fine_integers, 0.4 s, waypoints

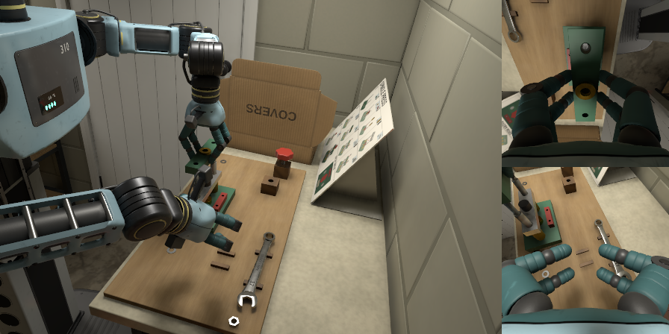R 482 -155 992, 37 68 -64, 88 -48 0, 30, tips 19 -23 109, 19 23 109, -19 23 109, -19 -23 109. L 418 45 1028, 0 -1 -100, -98 18 0, 30, tips 19 23 130, 19 -23 131, -19 -23 131, -19 23 131. Base. Camera 563 -669 1443, -4 85 -52, 99 9 7
48229,-15475,99165,-21558,-12769,-10117,3004,1858,-2328,10917,1857,2296,10877,-1857,2285,10893,-1857,-2263,10908,41786,4461,102813,20023,-24111,48,2962,1857,2294,13026,1857,-2288,13088,-1857,-2273,13082,-1857,2313,13065,0,0,0

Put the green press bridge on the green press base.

48195,-15484,99179,-21556,-12767,-10121,3045,1858,-2310,10982,1857,2352,10857,-1857,2313,10905,-1857,-2291,10921,41706,4463,102006,19991,-24143,43,1463,1857,277,12275,1857,830,11626,-1857,832,11614,-1857,-753,11671,2,2,-1
